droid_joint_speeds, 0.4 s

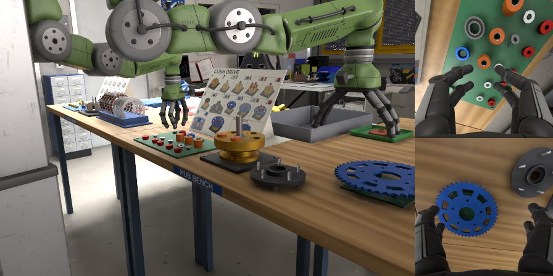R joints 27 -1 81 22 135 127 18, 506 -413 1002, 0 -1 -100, 0 100 -1, 126, tips 18 -85 140, 18 85 140, -18 85 140, -18 -85 140. L joints 8 -3 64 36 42 -120 48, 543 262 926, 0 0 -100, -97 -25 0, 38, tips 18 27 147, 18 -27 146, -18 -27 147, -18 27 147. Torso joints 804. Base. Camera -272 -695 1183, 70 67 -25, 69 -72 -3

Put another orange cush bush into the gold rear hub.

[0.00, 0.00, 0.00, 0.00, 0.00, 0.00, 0.00, 0.00, 0.000, 0.000, 0.000, 0.000, 0.000, 0.000, 0.000, 0.000, 0.000, 0.000, 0.000, 0.000, 0.01, 0.02, -0.01, -0.02, 0.00, 0.00, 0.01, 0.70, 0.000, 0.000, 0.000, 0.000, 0.000, 0.000, 0.000, 0.000, 0.000, 0.000, 0.000, 0.000, 0.000, 0.000, 0.000, 0.000]
